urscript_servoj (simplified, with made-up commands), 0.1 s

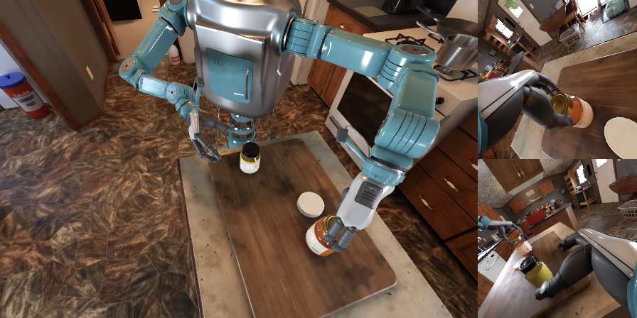R joints 64 18 -76 108 21 -34 117, 452 165 98, -16 92 -35, 99 17 0, 96, tips 16 -11 123, 21 104 125, 4 105 125. L joints 117 74 -105 80 92 -57 5, 561 508 130, 0 0 -100, -100 2 0, 51, tips 16 -14 124, 23 -79 125, 5 -82 125. Torso joints 286. Camera 818 404 576, -55 -28 -79, -48 88 2
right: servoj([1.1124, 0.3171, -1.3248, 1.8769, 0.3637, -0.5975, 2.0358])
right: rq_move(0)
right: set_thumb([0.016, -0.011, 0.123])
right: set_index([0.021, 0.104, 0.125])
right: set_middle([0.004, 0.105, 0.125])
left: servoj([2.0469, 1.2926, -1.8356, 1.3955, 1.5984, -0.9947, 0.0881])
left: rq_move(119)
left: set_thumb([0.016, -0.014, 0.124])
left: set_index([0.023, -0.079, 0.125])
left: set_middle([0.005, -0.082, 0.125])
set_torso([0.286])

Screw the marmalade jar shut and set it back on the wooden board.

right: servoj([1.1119, 0.3174, -1.3247, 1.8770, 0.3634, -0.5967, 2.0357])
right: set_thumb([0.016, -0.011, 0.124])
left: servoj([2.0390, 1.2940, -1.8370, 1.4053, 1.5879, -0.9870, 0.0974])
left: rq_move(160)
left: set_thumb([0.019, -0.052, 0.114])
left: set_index([0.021, -0.057, 0.120])
left: set_middle([0.005, -0.067, 0.122])
